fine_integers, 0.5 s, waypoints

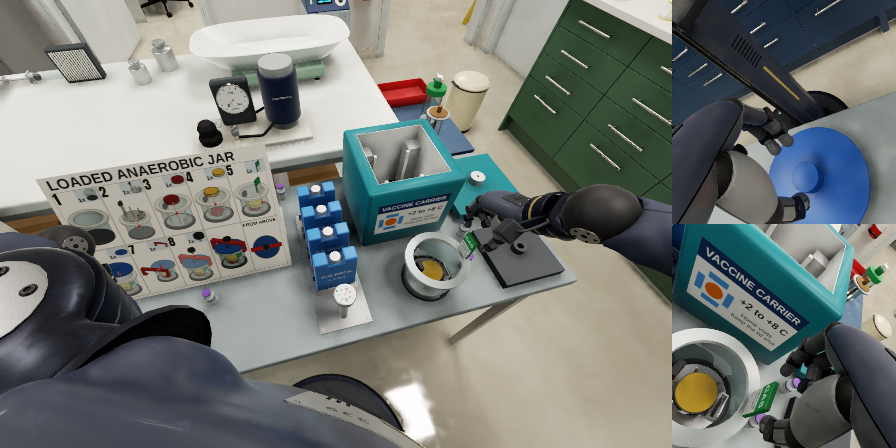R 509 -95 175, -1 1 -100, 77 64 0, 27, tips 15 18 124, 15 76 125, 6 43 74, -10 40 66, -21 39 60. L 69 426 72, 0 0 -100, 57 82 0, 47, tips 15 -16 124, 24 -78 125, 6 -78 125, -10 -41 66, -22 -39 60. Base. Camera 115 30 651, 52 24 -82, 42 -91 0
50908,-9471,17483,-13245,-28315,-86,2717,1470,1756,12434,1478,7608,12545,619,4337,7413,-976,4000,6615,-2092,3919,5982,6939,42566,7181,9296,30000,52,4656,1510,-1616,12402,2381,-7763,12491,585,-7782,12491,-984,-4073,6618,-2158,-3905,6004,0,0,0

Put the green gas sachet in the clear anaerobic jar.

50631,-9091,17975,-15608,-32982,4990,2675,1476,1744,12435,1474,7567,12540,613,4346,7434,-981,3991,6604,-2065,3923,5996,6972,42572,7167,9298,29997,47,4626,1522,-1605,12401,2378,-7768,12489,584,-7787,12487,-987,-4081,6611,-2109,-3837,5932,1,0,1
